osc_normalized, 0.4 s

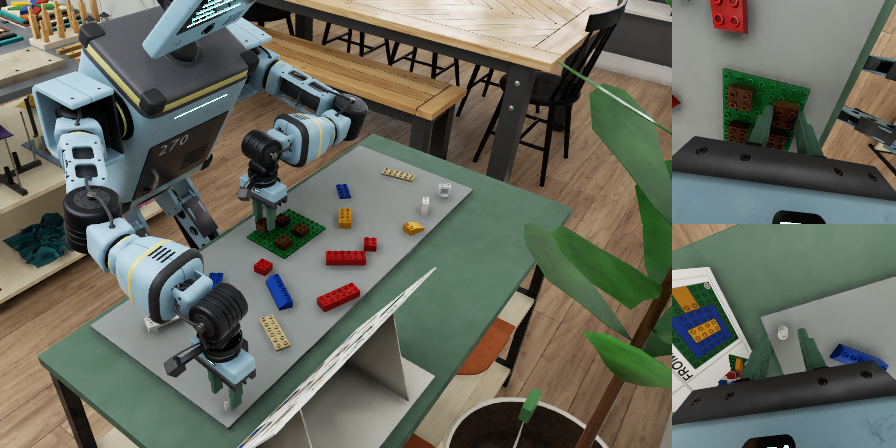R 654 -436 54, -2 0 -100, -100 7 2, 39. L 371 -11 57, 0 0 -100, -100 3 0, 30. Base. Camera 1175 -880 938, -45 66 -60, 81 59 4

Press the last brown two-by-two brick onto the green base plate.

[0.000, 0.000, 0.000, 0.000, 0.000, 0.000, 0.30, -0.002, -0.012, -0.041, 0.000, 0.000, 0.000, 0.99, 0.000, 0.000, 0.000]
